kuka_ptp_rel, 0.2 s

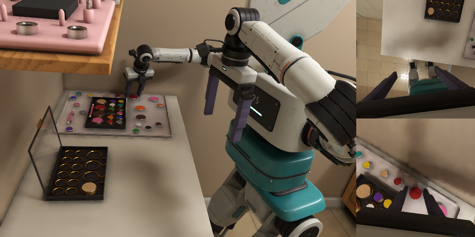R joints 125 108 -123 102 -122 88 79, 302 -677 26, 5 -39 -92, -99 -13 0, 53. L joints 126 25 -80 109 -50 101 -89, 291 64 293, 0 0 -100, 0 -100 0, 128. Torso joints 303. Base. Camera 713 643 683, -40 -78 -49, -91 40 11

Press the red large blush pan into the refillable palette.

R: GRIP(12.7)
